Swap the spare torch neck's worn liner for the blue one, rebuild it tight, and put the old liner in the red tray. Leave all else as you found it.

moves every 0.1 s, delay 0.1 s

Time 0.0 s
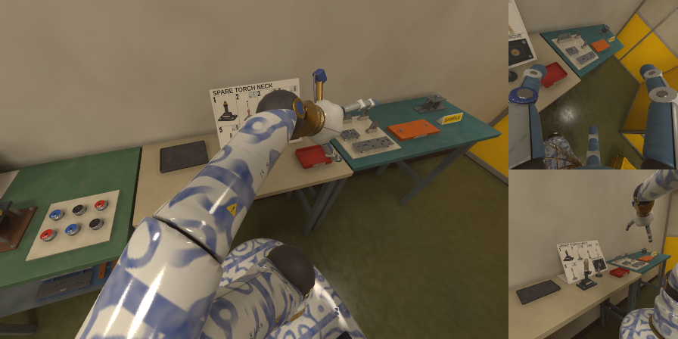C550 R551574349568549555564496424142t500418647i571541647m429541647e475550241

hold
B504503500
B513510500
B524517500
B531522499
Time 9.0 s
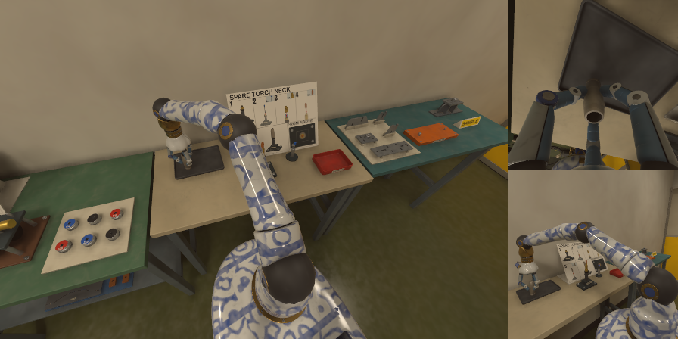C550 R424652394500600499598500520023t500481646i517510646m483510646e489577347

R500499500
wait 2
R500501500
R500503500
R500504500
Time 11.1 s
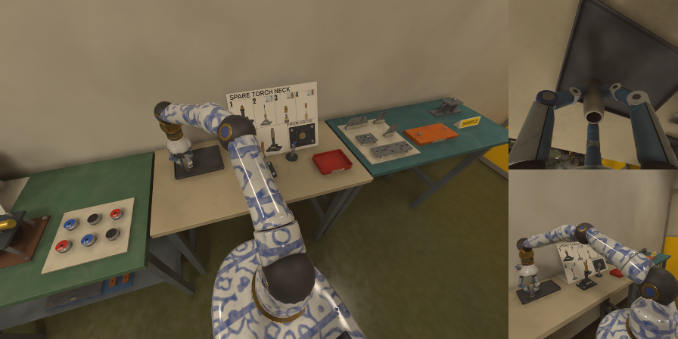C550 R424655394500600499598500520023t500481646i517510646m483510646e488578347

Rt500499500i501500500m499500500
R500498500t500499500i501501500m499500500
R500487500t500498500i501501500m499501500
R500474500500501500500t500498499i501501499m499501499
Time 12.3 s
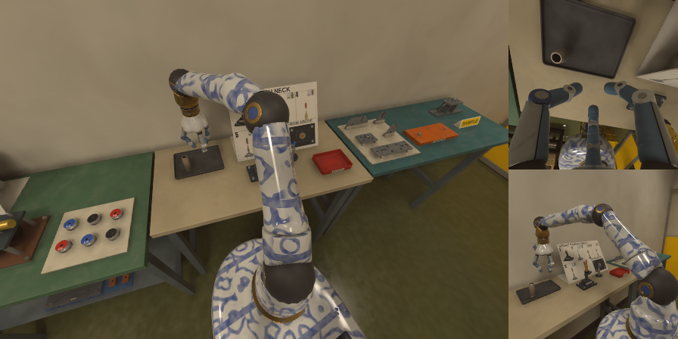C550 R452627393500600500600500496039t500472646i524514647m476514647e510555336

R563485497499515500500e537477478
R562485497499515499500e531480476
R562485497499516499500e526482474
R562486497499515499500e523484474
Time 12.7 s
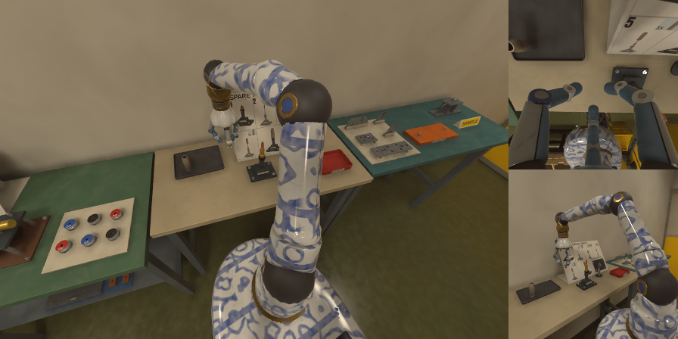C550 R479621391500600500596500473039t500472647i524514647m476514647e524546325

R559487497499514500500e519487476
R555487497499514500500e515490478
R544489497500511499500e511493484
R530493498500507499500
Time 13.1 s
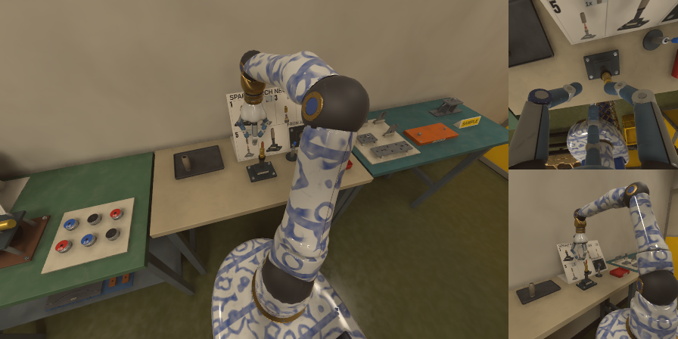C550 R502616390500600500589500455039t500472647i524514647m476514647e531541316

R515497499499504499500
R505499500
hold
hold
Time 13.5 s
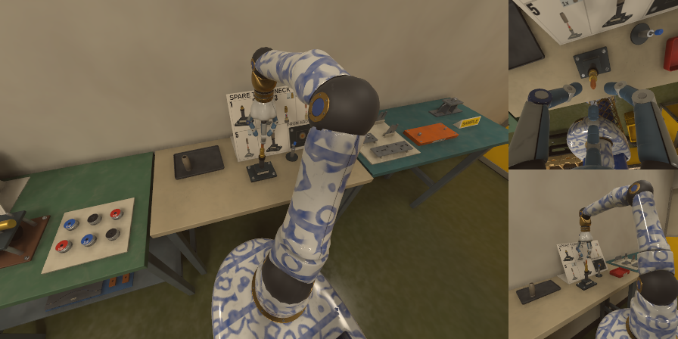C550 R506615390501600499588499452039t500472647i524514647m476514647e532540315

hold
hold
R500510500t500502500i499499500m501499500
R500521499t500505499i493496498m506496498
R500529499501500500500t500502500i498499500m502499500
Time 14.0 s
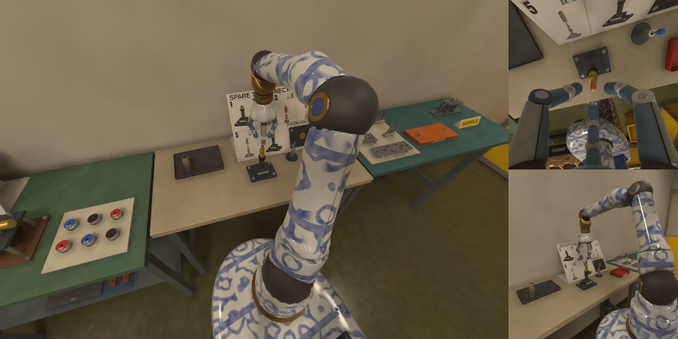C550 R506619390501600499588499452035t500474646i522513646m478513646e532541316

R501533499t500503499i496498499m504498499
R500529500t500509496i489494495m511494495
R500521500t500502499i498499499m502499499
R500511500t500506498i492495496m508495496
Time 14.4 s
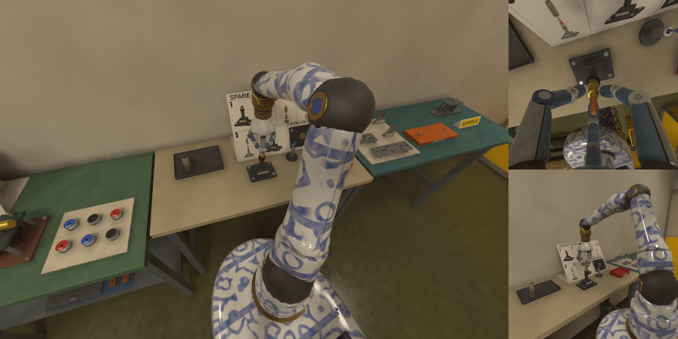C550 R506632390501600500588499452019t500481644i514508643m486508643e533543318

R500503500t500495503i506504504m494503504
Ri506503503m494503503
Ri507504503m493504503
Rt500501501i499499501m501500501
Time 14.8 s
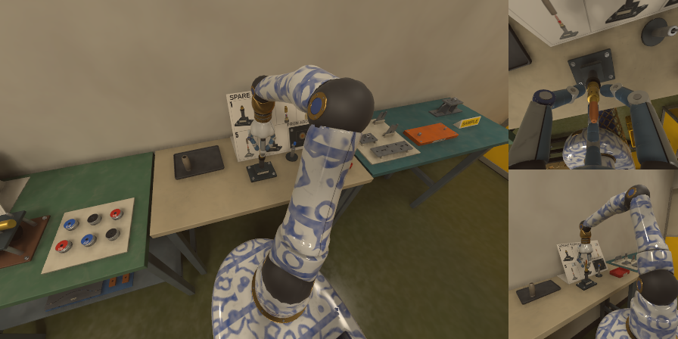C550 R506633390501600500588499452029t500477647i520511646m481511646e533543319

Rt500505500i496498500m503498500
Rt500505500m504498500
Rt500506500i495497500m504497500
Rt500505500i496497500m504498500
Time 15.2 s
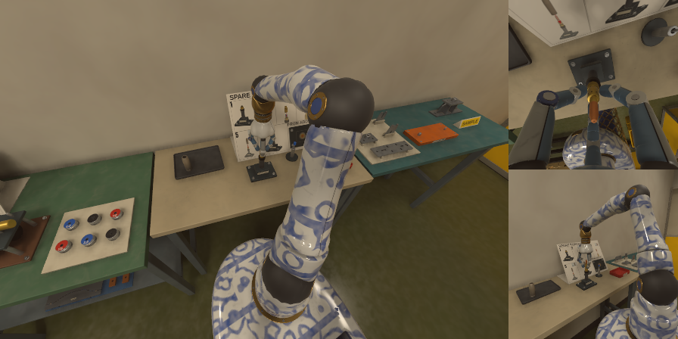C550 R506633390501600500588499452020t500482647i516509647m484509647e533543319

Rt500505500i496497500m504498500
R500500500500499500500t500501500i499500500m504498500
R500500499500494500500m504497500
R500500499500489500500t500507496i491495495m507496496e506502501
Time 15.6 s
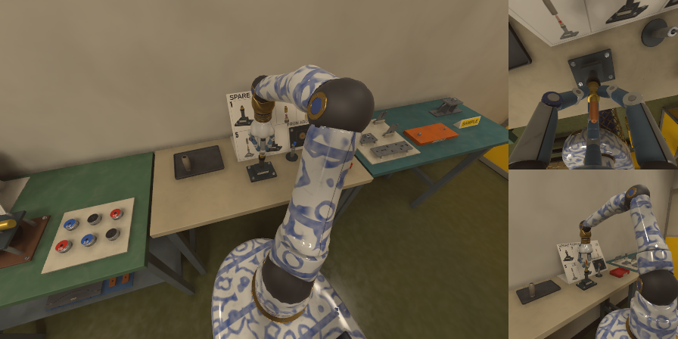C550 R506633390501600500589499455015t500484647i514508647m487507647e533543318

R500500500500487500500t500513494i484490491m513493492
R501500500499487500500t500514493i483489489m514492490
R500500500500487500500i484489490
R500500500500487500500i485488491m514494492
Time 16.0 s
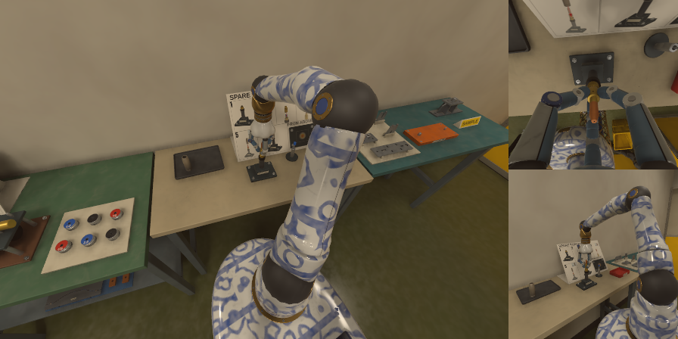C550 R506633390501600500596499474012t500486646i512509646m487505646e535543319

R500499500500487500500i486487491m515495492
R500499500500487500500
R500499500500487500500i487486491m516497492
R500499500499487500500t500515493i486484489m519496490
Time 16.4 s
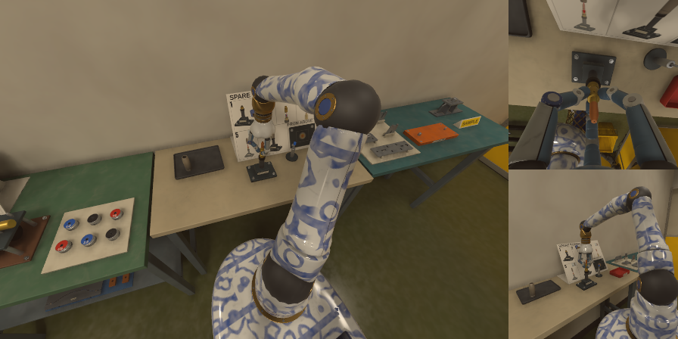C550 R506633390501600500600499493012t500486646i511510646m487504646e536544319

R500500500499487500500t500516492i484482488m521496489e507503502
R500500500500487500500t500517491i482480486m523495487
R500499499500487500500m524495487
R500499499500487500500i483479486m524496487
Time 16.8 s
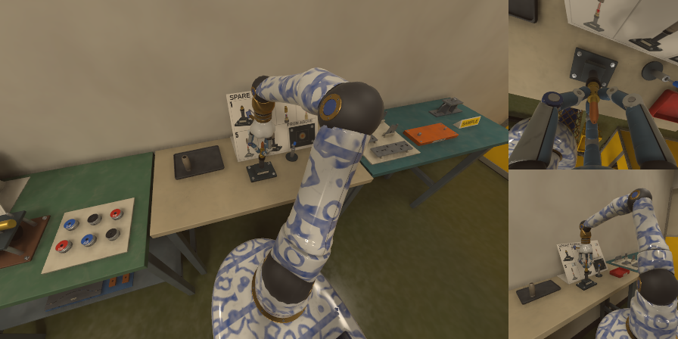C550 R506633390501600500599499513012t500486646i510510646m487504646e538545320

R500500500500487500500i484479485
R500500500500486500500
R500499500499487500500i484478485m525497487
R500499500499487500500
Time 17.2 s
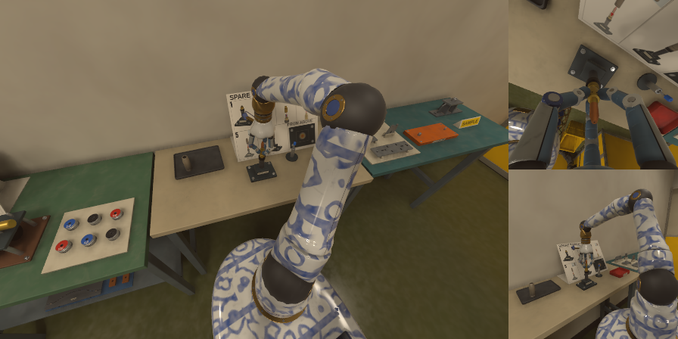C550 R506633390501600500594499534011t500486646i511510646m488503645e539545320

R500500500500487500500i485476485m524500487e507503501
R500500500500487500500
R499499501500492500500
Rt499517491i486474485m523502489
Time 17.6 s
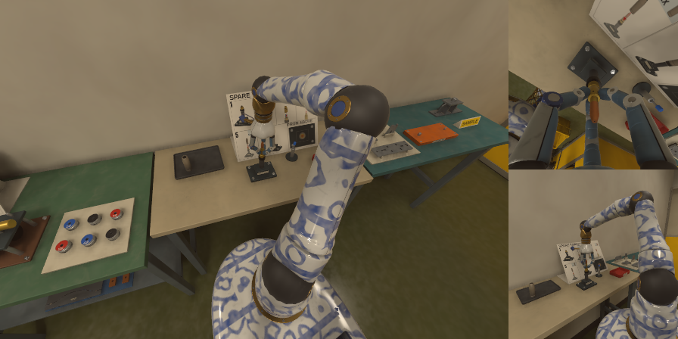C550 R506633390501600500588499547011t500486646i511511646m488503645e541546321

hold
Rm523503489
R499500501500499500500
R499500501500494500500t499518490i486473484m524504488
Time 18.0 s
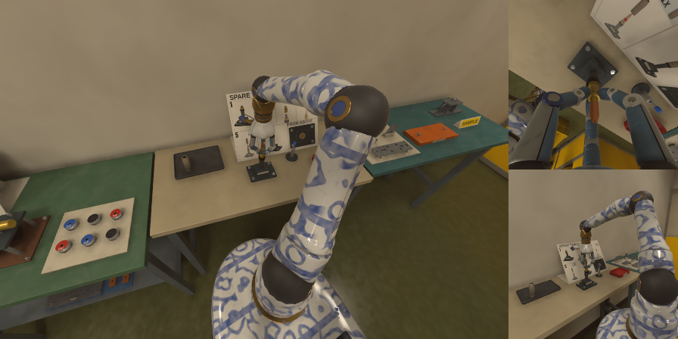C550 R506633390501600500588499548011t500486646i511511646m488503645e541547321

R499500501500489500500
R499500501500487500500
R499500501500486500500
R498500501500486500500
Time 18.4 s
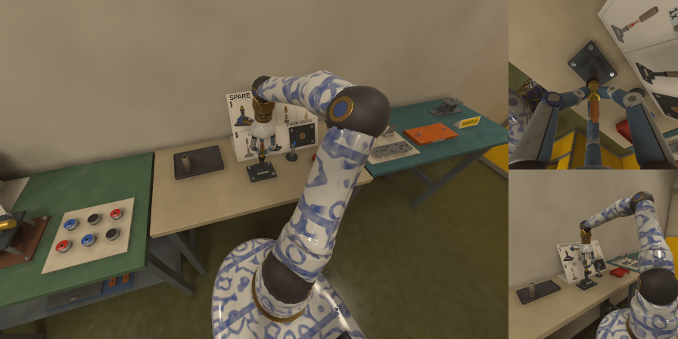C550 R506633390501600500578499563012t500487646i516503647m493511645e542547321

R499500501500488500500t499517491i478482484m518494490
R499499504500493501500i485503495m513485490
Ri482507494m510483492
R498499504501499500500
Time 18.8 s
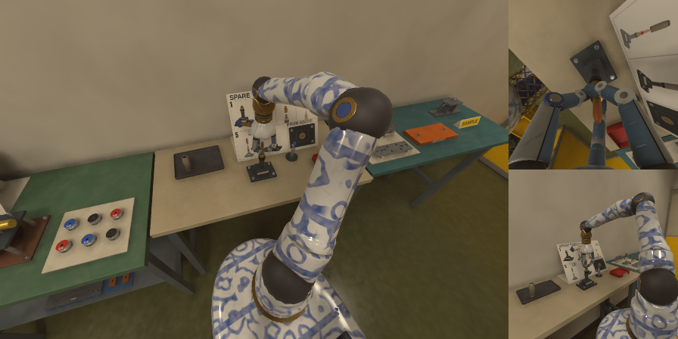C550 R506633389500600499570500571011t500490645i510489640m497515644e543548322

Ri481506493m511483490
Rm511482490
R500500501500500500500
Rm511481490
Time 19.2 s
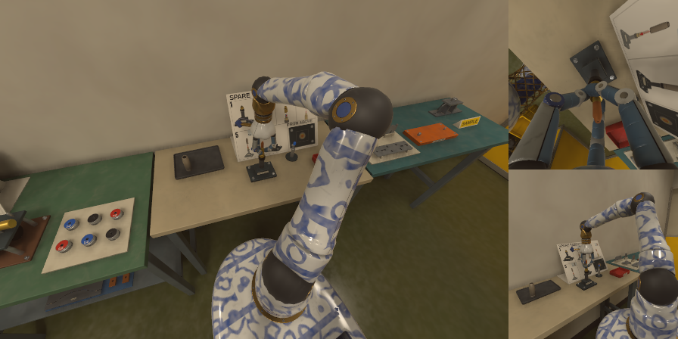C550 R506633389501600500569500572010t500490645i510489641m496514644e543547321

Rm511480489
hold
R500500500500500500500m510479489
hold
Rm509478489
Ri482506492
Rt500513493i483504493m510481490
R499500502t500506497i494501497m506492496
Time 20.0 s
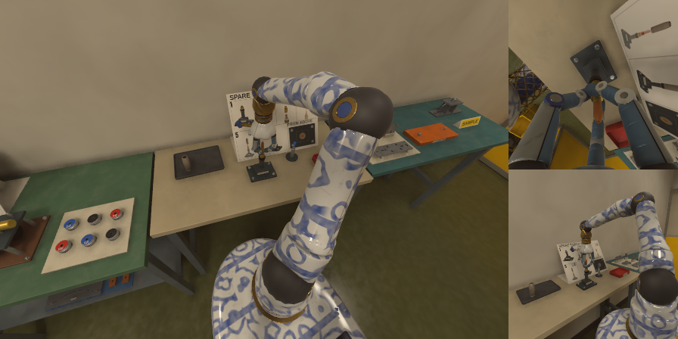C550 R507633388501600500569500572010t500490645i511489641m496514644e543547321

R499499504500502500500t500499500i502501500m501500500
R499499504501505501500t500498500i503502500m499500500
R499500503501510501500t500498499i503503500m499501499
R499500502501523500500t500499499i503503501m499501499
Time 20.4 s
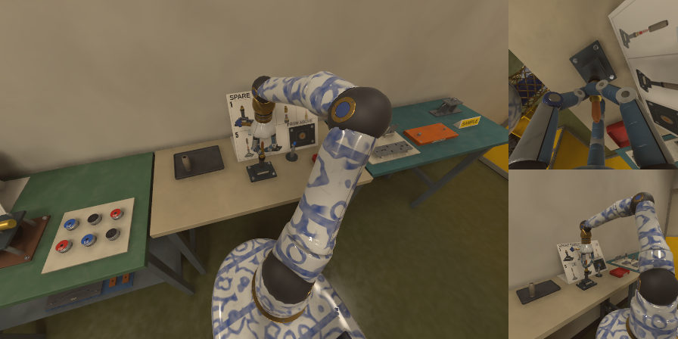C550 R506633389500600500573500569015t500486646i513489640m494515645e543547321

R499500501500541500500t500498499i503503501m498501500e488494497
R500499500500551500500t500494500i505511504m491500501
R501499500501554500500t500493501i505513505m491500502e486493495
R500499500501554500500i504512504m491496502
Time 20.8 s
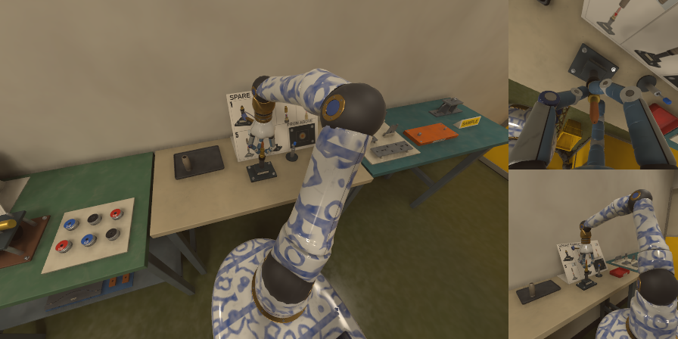C550 R506633390501600500599499512021t500481646i518497643m489515645e537544319

R500499500501554500500i501510502
R500500500501554500500i500507501e487495497
R500500500501553500500t500501500i499504501m498498500
R500499500501540500500t500501500
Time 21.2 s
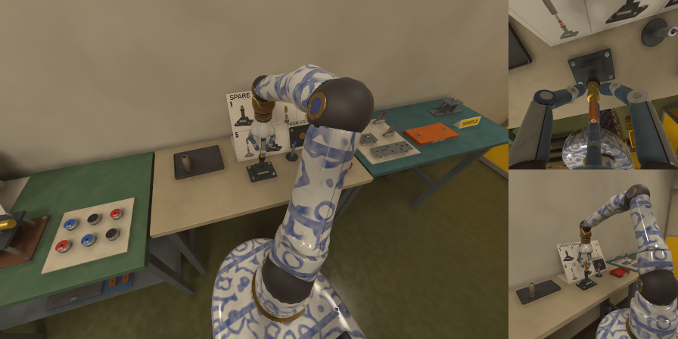C550 R506633390501600500576500435027t500478647i519509646m483512647e531542318

R499499500500518500500
Ri500501500
hold
Ri499500500m501500500
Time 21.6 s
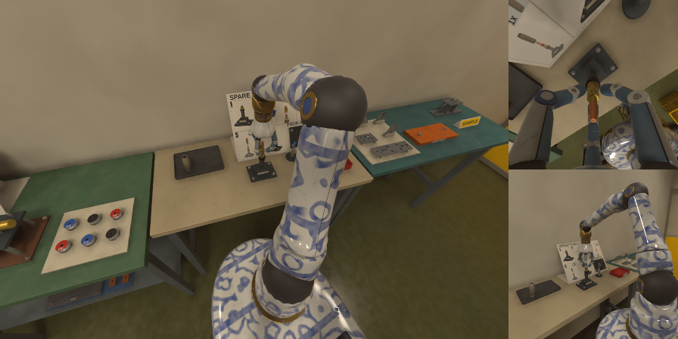C550 R506633390501600500557499418027t500479646i519511647m482510647e530542318

Rt500505500i496498500m504498500
hold
Rt500505500i496498500m504497500
Rt500505500i496498500m505497500
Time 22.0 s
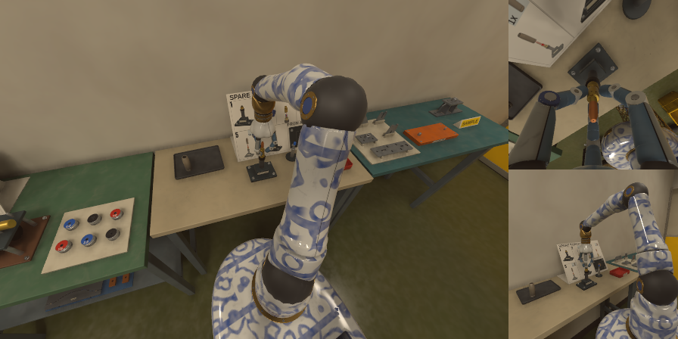C550 R506633390501600500557499418018t500483647i515509647m485509647e530542318

Rt500501500i496497500
Rt500499500i495497500m505497500
R501500500500486500500t500505498i495497497m505497497
R500500501500464500500t500510496i490495494m510494494e511503502
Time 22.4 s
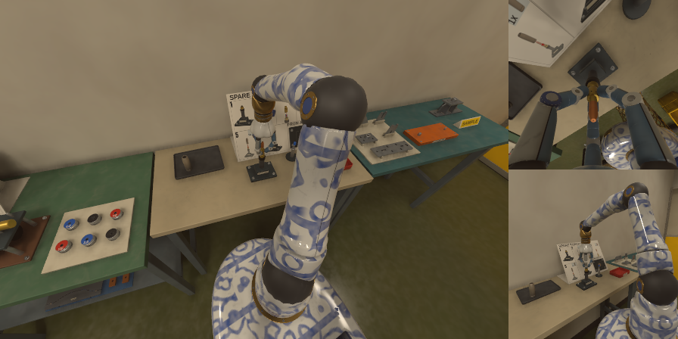C550 R506632390501600500564500423014t500484647i513508647m487506648e530542318

R500501501500451500500t500515493i485491490m516492490
R500500500499448500500m516492490
R500500500499447500500m517492490e514506504
R500500500499446500500t500512494i487490491
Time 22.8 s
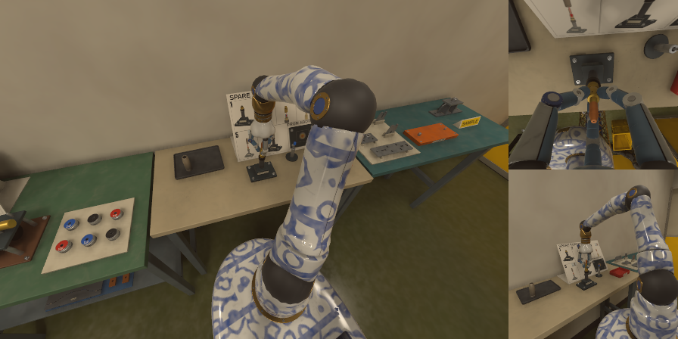C550 R506633390501600500599499490012t500486646i512508646m488507647e536544319

R500500500500446500500e516507504
R500500500500447500500
R500500500499447500500e516509505
R500500500499447500500
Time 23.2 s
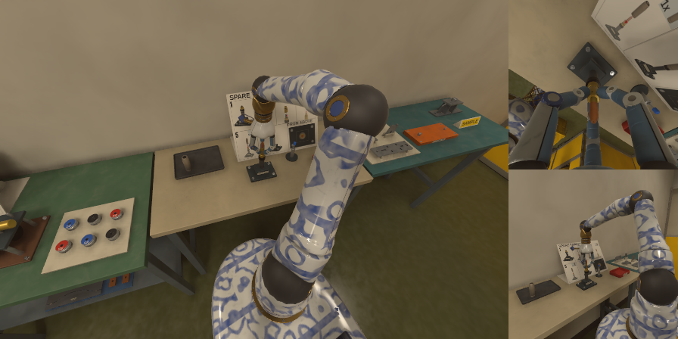C550 R506633390501600500575499566012t500486646i512508646m488507647e542547321

R500500500499447500500e517512506
R499500500500447500500
R499500500499446500500e517513507
R499501500499447499500
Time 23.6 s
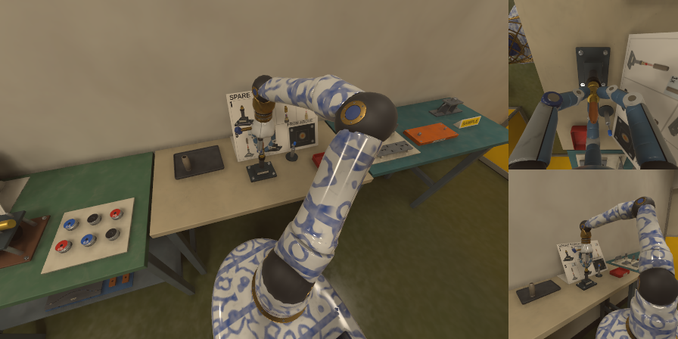C550 R506632390500600500504500600012t500486646i512508646m488507647e550552324

R499501500499447500500e516516508
R499500499499447500500
R499501500499447500500e515517508
R499501500500447500500
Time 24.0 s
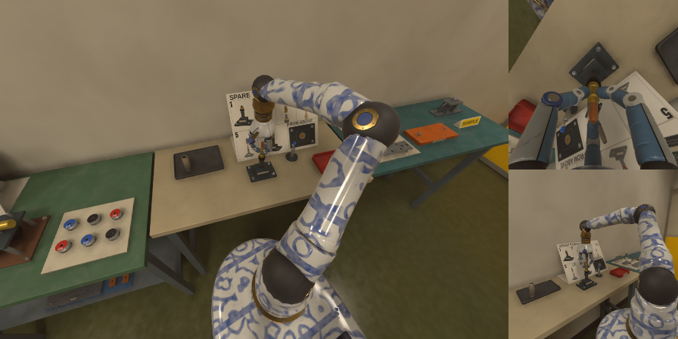C550 R506632390501600500430500571012t500486646i512508646m488506647e556559327

R499501499500447500500i488490492e513518509
R499501499499447500500
R499501499499447500500e510519509
R499501499499446499500
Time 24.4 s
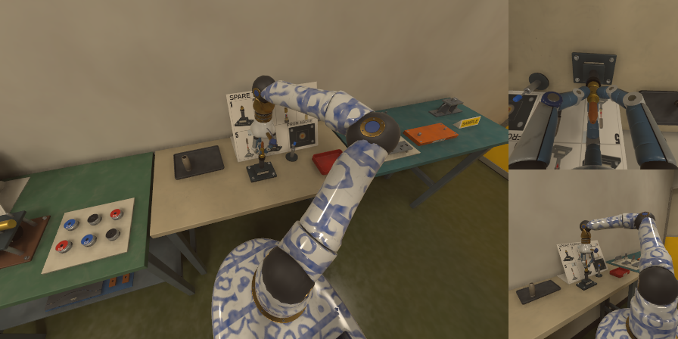C550 R506632390500600500400500498012t500486646i512507646m488506646e562567330

R499501499499447499500e507518509
R498501499499447500500
R499501499499447500500e506518508
R499501499499447500500
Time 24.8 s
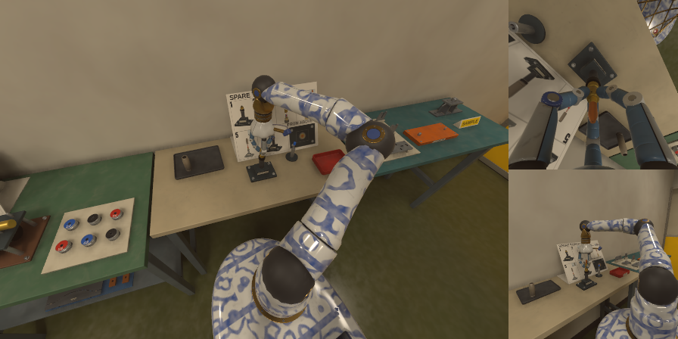C550 R506632390501600500433501426012t500485646i513507646m488506646e565574334

R499501499499447500500e504517508
R499501499500446500500
R498501499500446500500e503516507
R498501499499447500500
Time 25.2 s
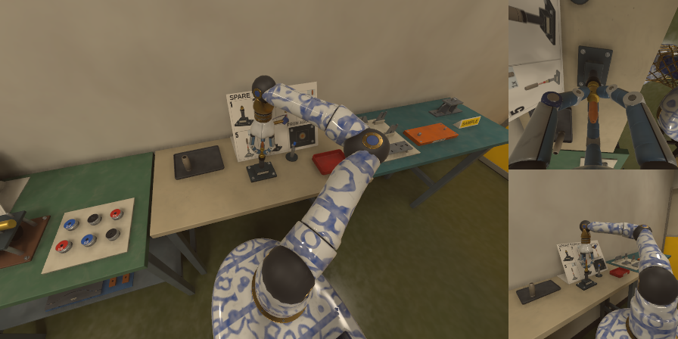C550 R506632390500600501508501400012t500485646i513507646m489507646e566582337

R499502500499447500500e501516507
R499502499499447500500
R499501500500461500500i485491492m513491491
R498501500500483500500
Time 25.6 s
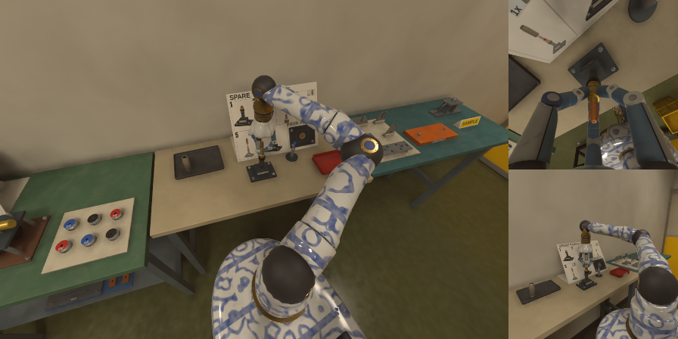C550 R506632390500600500572500431012t500486646i514507646m489507646e567587339

hold
hold
R500500500500500500500
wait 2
R499500500
Rt500510495i488493493m511492493
R499501500t500504499i495497498m504497498
R498502500500501500500t500499500i501500500m499500500
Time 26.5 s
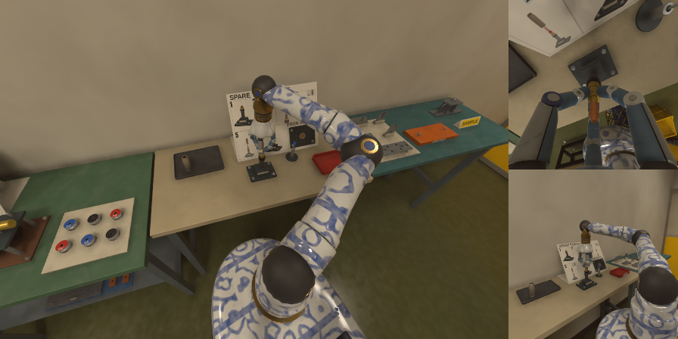C550 R506632390500600501575500433013t500486646i514508646m488508646e567587339

R498501500500506500500t500499500i501500500m499500500
R499501500499512500500t500498500i501500500m498500500
R500501500500528500500t500497500i501500500m498501500
R500500500500545500500t500495500i503502500m496502500e499490496
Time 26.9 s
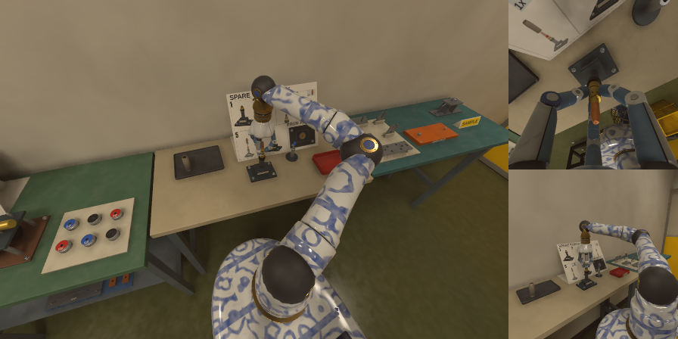C550 R506632390500600500558500418018t500484646i517508647m487508646e567584338

R500499499500553500500t500495500i503503499m496502500
R500500500501554500500m496502500e498486494
R501500500501554500500i500501500
R501499500500554500500e496485494
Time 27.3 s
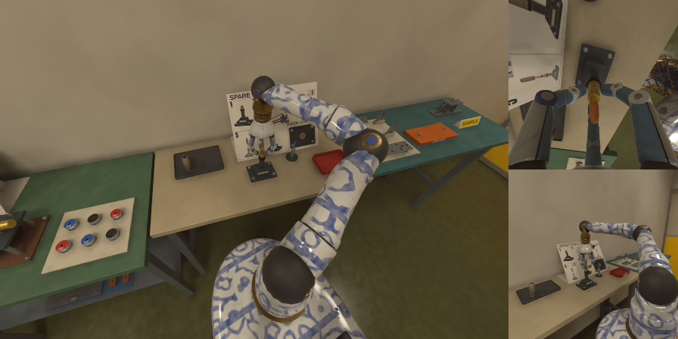C550 R506632390500600500480501402026t500479646i519511646m482511646e566578336

R500499500500554500500
R500499500501554500500e495484494
R500499500501554500500
R500500500500554500500
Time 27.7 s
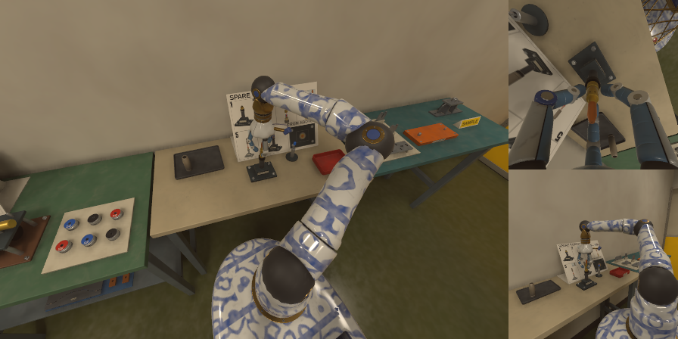C550 R506632390501600501414501449026t500479646i519511647m482511646e563571333

R500500500500554500500e492484493
R501499500501554500500
R501499500501554500500
R500499500501553501500e490484492
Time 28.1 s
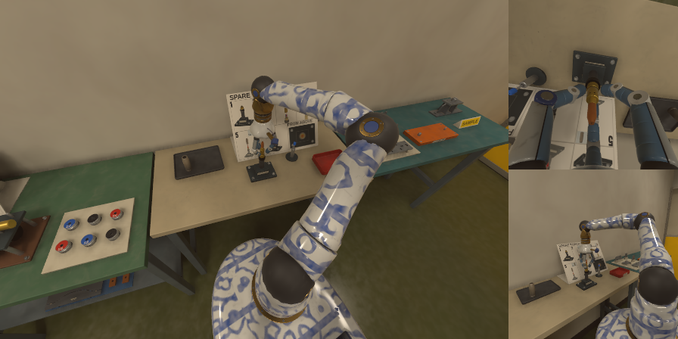C550 R506632390501600500407501538026t500479646i518511647m482511646e559563329

R500499500501554501500
R501499500500554501500
R500499500500553500500e487485493
R500499501500553500500
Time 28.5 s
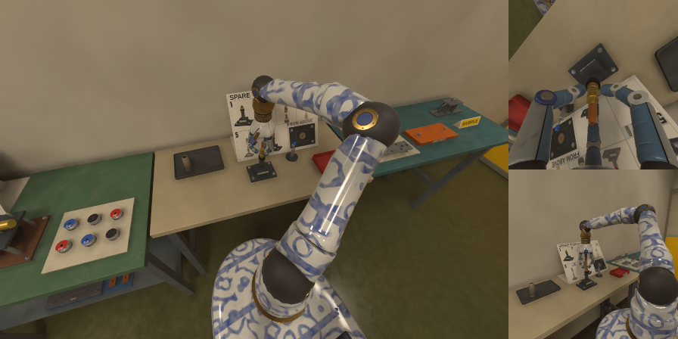C550 R506632390501600500465500594026t500479646i518511647m482511646e553556326

R500499500501554500500e486486493
R500499500501554500500
R501499500501553501500
R501499500501554501500e484488492
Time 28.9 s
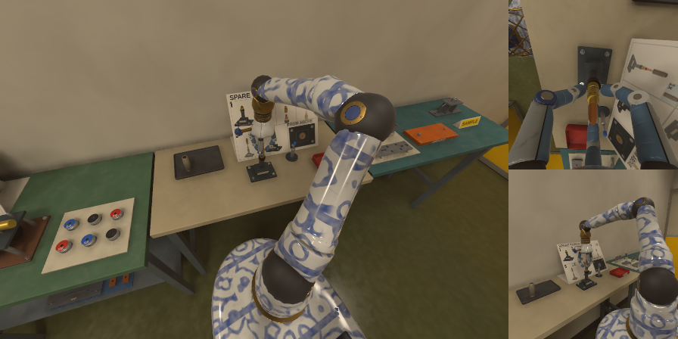C550 R506632390501600500535500593026t500479646i518511647m482511646e546550323

R500499500501554500500
R500500500501554500500e484491495
R500499500501554500500
R501499500500554500500
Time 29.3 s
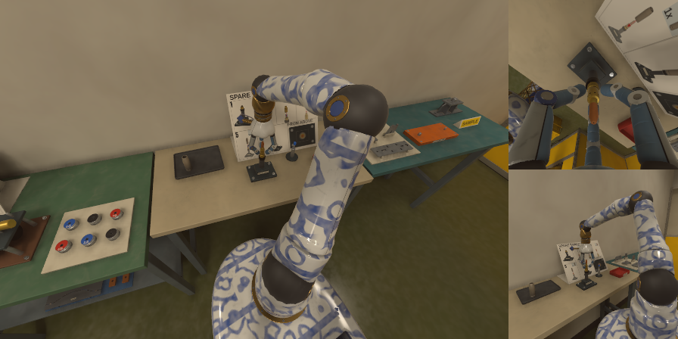C550 R506632390501600500593499537026t500479646i518511647m482511646e539545320

R500499500500554501500e487493497
R500500500501554500500
R500500499501553500500e488495496
R499499500501551500500
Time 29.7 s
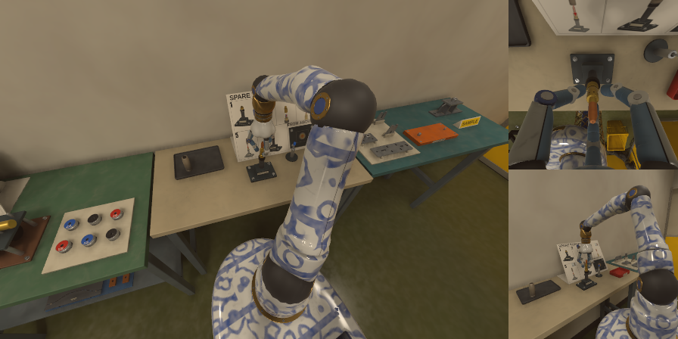C550 R506632390500600500590500457026t500479646i518511647m482511646e533543319

R500499500500533500500
hold
R500500500500502500500
hold
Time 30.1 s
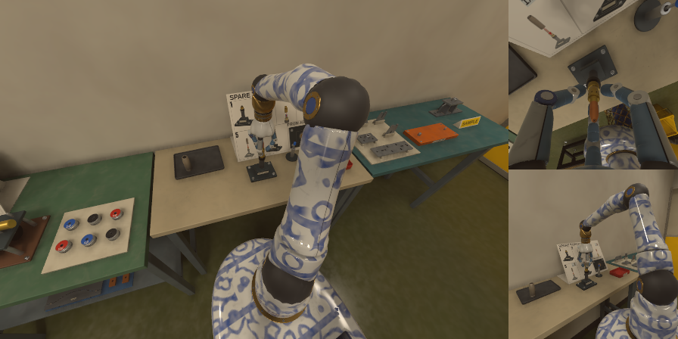C550 R506632390500600500573500432026t500479646i518511647m482511646e531542318

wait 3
R501500500
R501500499
hold
R500500500
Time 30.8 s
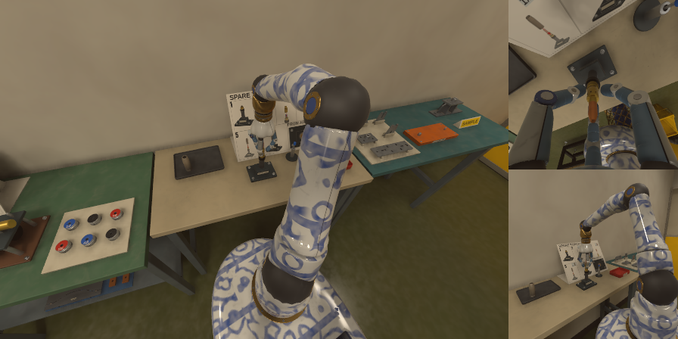C550 R506632390500600500573500432026t500479646i518511647m482511646e531542318

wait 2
Rt500505500i496497500m503497500
hold
Rt500505500i496497500m504498500
Rt500505500i495498500m504498500
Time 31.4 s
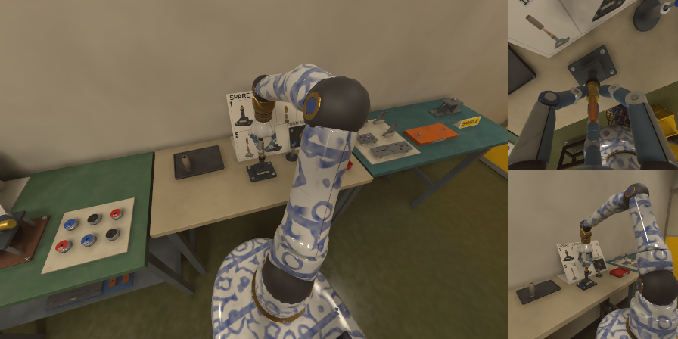C550 R506632390500600500573500432018t500483647i515508647m484509646e531542318

Rt500499500i495498500m504498500
Rt500499500i495498500m504498500
Rt500504498i497498498m503498498
Rt500510496i491495494m508495495
Rt500514494i485492490m514492491
Rt500513494i484491490m515492491
